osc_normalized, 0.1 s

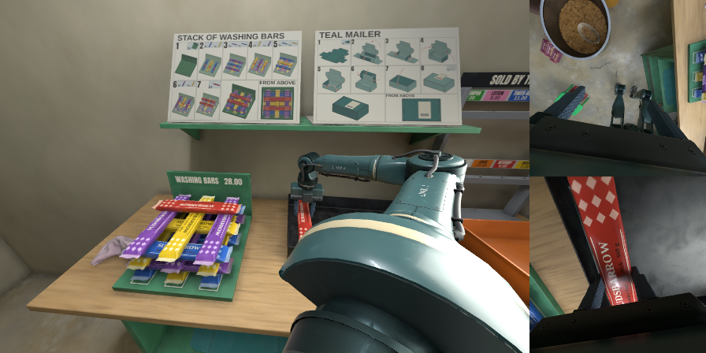R 274 -611 82, 0 -1 -100, -88 -47 0, 47. L 423 228 361, 0 0 -100, 0 -100 0, 110. Base. Head -55 26. Camera 82 -76 507, 52 -74 -44, -82 -57 0

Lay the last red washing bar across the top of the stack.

[0.022, 0.096, 0.084, 0.000, 0.000, 0.069, 0.33, 0.000, 0.000, 0.000, 0.000, 0.000, 0.000, -1.00, 0.000, 0.000, 0.000, 0.000, 0.000]
